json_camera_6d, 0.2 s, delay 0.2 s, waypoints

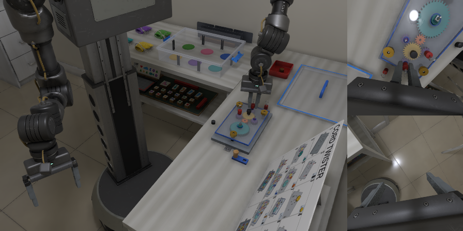R -333 219 841, 8 90 42, -81 30 -50, 110. L 317 -43 1172, 4 77 64, -97 -14 22, 15. Base. Camera 789, -4 -77 -64
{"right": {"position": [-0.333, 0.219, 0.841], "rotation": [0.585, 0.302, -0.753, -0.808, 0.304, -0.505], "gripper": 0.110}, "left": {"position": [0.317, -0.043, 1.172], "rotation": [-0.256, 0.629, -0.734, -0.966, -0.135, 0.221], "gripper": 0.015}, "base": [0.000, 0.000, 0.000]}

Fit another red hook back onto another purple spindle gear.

{"right": {"position": [-0.333, 0.219, 0.841], "rotation": [0.583, 0.312, -0.750, -0.808, 0.315, -0.498], "gripper": 0.110}, "left": {"position": [0.317, -0.042, 1.173], "rotation": [-0.256, 0.628, -0.735, -0.966, -0.135, 0.221], "gripper": 0.000}, "base": [0.000, 0.000, -0.001]}
